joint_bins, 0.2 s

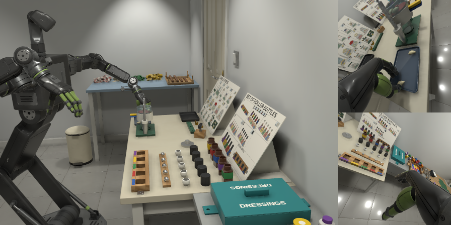R joints 121 99 -93 122 -94 82 -157, 364 -425 313, -1 0 -100, 100 0 -1, 96, tips 15 -12 123, 21 106 124, 4 106 125, -13 107 122, -28 104 102. L joints 83 90 -114 88 130 -35 -65, 385 497 37, 0 1 -100, -82 57 1, 25, tips 15 -27 124, 24 -67 125, 6 -67 125, -10 -40 66, -21 -39 59. Torso joints 435. Base. Camera 924 -1377 597, -18 94 -28, 98 18 -3

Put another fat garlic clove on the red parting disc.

128 128 128 128 128 128 128 255 128 128 128 128 128 128 128 128 128 128 128 128 128 128 128 125 124 126 127 131 133 126 67 128 128 128 128 128 128 128 128 128 128 128 128 128 128 128 128 128 128 128
